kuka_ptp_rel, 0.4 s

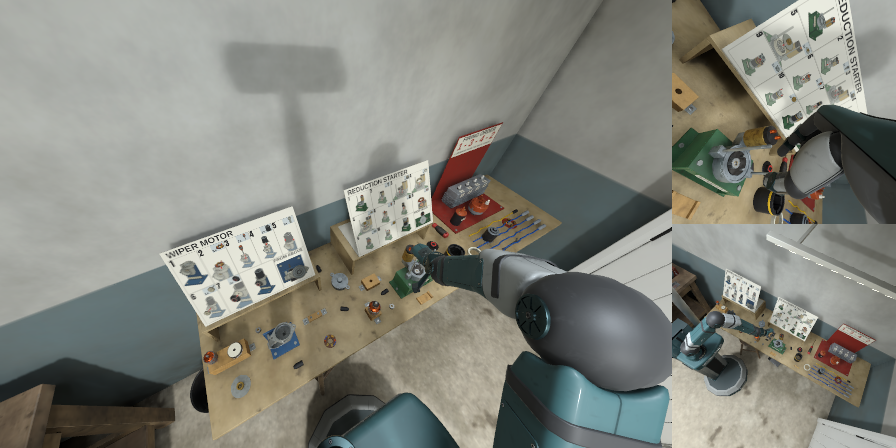R joints -51 39 110 -13 -36, 442 454 261, 41 -6 -91, 19 98 2, 15, tips 15 26 125, 16 68 126, 6 43 74. Torso joints 834. Base. Head 62 50. Camera -24 241 961, 30 57 -77, 88 -47 0

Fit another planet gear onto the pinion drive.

PTP_REL {A1 0.60, A2 -1.05, A3 -0.07, A4 5.26, A5 15.36}
GRIP(15.4)
